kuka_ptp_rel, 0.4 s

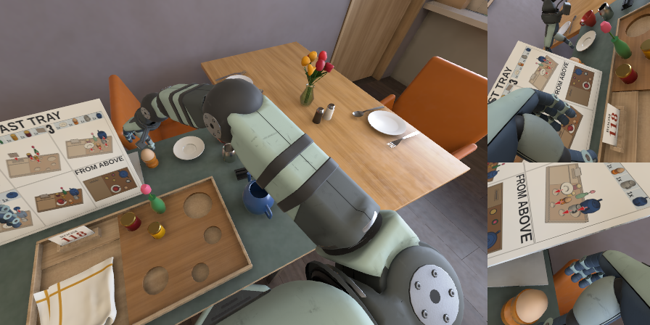R joints 116 -16 9 56 -15 -17 -15, 662 63 112, 9 6 -99, 74 67 11, 66, tips 13 0 105, 18 79 106, 3 79 105, -10 80 102. L joints 154 80 46 114 65 -20 -89, 435 332 200, 1 -1 -100, -77 64 -1, 46, tips 13 -10 104, 18 -68 106, 4 -69 105, -11 -69 102. Torso joints 678. Base. Head -26 53. Camera 121 -30 602, 54 -27 -80, -44 -90 0

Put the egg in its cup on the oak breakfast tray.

R: PTP_REL {A1 -5.21, A2 -1.07, A3 -0.83, A4 -2.23, A5 0.96, A6 2.73, A7 -0.87}
R: GRIP(60.0)
R: SET_thumb({thumb_x -0.1, thumb_y 2.9, thumb_z 0.0})
R: SET_index({index_x 0.0, index_y -3.2, index_z 0.0})
R: SET_middle({middle_x 0.0, middle_y -4.2, middle_z 0.0})
R: SET_ring({ring_x 0.0, ring_y -4.2, ring_z 0.0})
L: PTP_REL {A1 0.06, A2 0.03, A3 0.04, A4 0.15, A5 0.05, A6 0.03, A7 0.13}
